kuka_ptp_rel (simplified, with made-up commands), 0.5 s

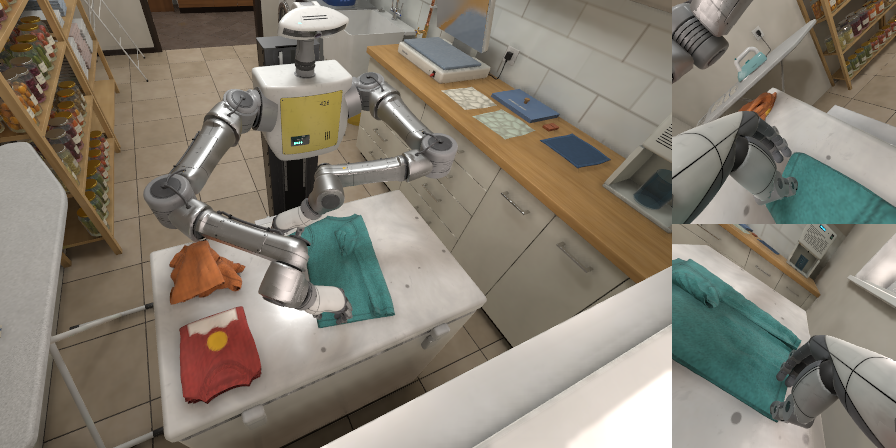R joints 70 55 -62 86 108 -60 -38, 711 -182 48, 0 3 -100, 22 97 3, 30, tips 15 28 134, 25 74 135, 6 74 135, -11 75 131. L joints 87 24 -81 113 83 -44 4, 440 -202 49, -1 -4 -100, 23 97 -4, 30, tips 15 -28 134, 24 -74 135, 7 -74 135, -11 -74 131. Torso joints 636. Base. Camera 1039 -381 829, -58 33 -74, 41 91 9

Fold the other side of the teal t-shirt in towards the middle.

R: PTP_REL {A1 -0.65, A2 -0.31, A3 -0.29, A4 0.23, A5 -1.04, A6 1.27, A7 0.39}
R: GRIP(29.9)
L: PTP_REL {A1 -0.82, A2 -0.31, A3 -0.65, A4 -0.19, A5 -1.12, A6 0.36, A7 0.05}
L: GRIP(30.2)
